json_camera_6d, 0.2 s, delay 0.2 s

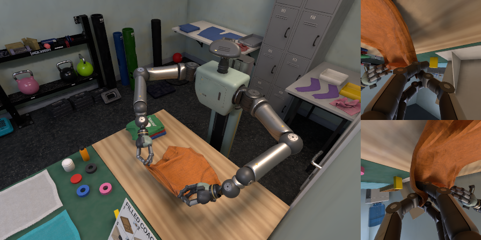R -183 230 1094, 15 95 -26, 99 -13 10, 0, tips 0 -3 143, 23 -5 143, 0 12 150, -23 -6 143. L 12 359 950, -85 31 42, -10 70 -71, 0, tips 0 1 143, 23 8 143, 0 -15 151, -23 8 143. Base. Camera 1824, 3 -75 -66
{"right": {"position": [-0.183, 0.230, 1.094], "rotation": [-0.058, 0.270, 0.961, 0.987, -0.130, 0.096], "gripper": 0.000, "thumb": [0.000, -0.003, 0.143], "index": [0.023, -0.005, 0.143], "middle": [0.000, 0.012, 0.150], "ring": [-0.023, -0.006, 0.143]}, "left": {"position": [0.012, 0.359, 0.950], "rotation": [0.514, 0.643, 0.568, -0.096, 0.701, -0.707], "gripper": 0.000, "thumb": [0.000, 0.001, 0.143], "index": [0.023, 0.008, 0.143], "middle": [0.000, -0.015, 0.151], "ring": [-0.023, 0.008, 0.143]}, "base": [0.000, 0.000, 0.000]}

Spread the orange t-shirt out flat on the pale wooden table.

{"right": {"position": [-0.210, 0.271, 1.095], "rotation": [0.034, 0.261, 0.965, 0.991, -0.131, 0.000], "gripper": 0.000, "thumb": [0.000, 0.007, 0.137], "index": [0.023, -0.006, 0.143], "middle": [0.000, -0.006, 0.143], "ring": [-0.023, -0.006, 0.143]}, "left": {"position": [-0.014, 0.400, 0.953], "rotation": [0.516, 0.578, 0.633, -0.018, 0.746, -0.666], "gripper": 0.000, "thumb": [0.000, -0.007, 0.137], "index": [0.023, 0.008, 0.143], "middle": [0.000, 0.005, 0.143], "ring": [-0.023, 0.008, 0.143]}, "base": [0.000, 0.000, 0.000]}
